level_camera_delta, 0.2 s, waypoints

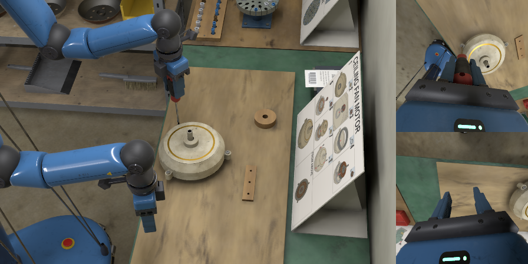R -192 1297 932, 0 100 0, -11 0 99, 52. L -135 1240 1317, 1 100 0, 63 0 -78, 33. Base. Camera 1436, -4 73 68, 100 6 0

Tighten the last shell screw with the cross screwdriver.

R501500500501499500500 L501504500499547500467 B500500500
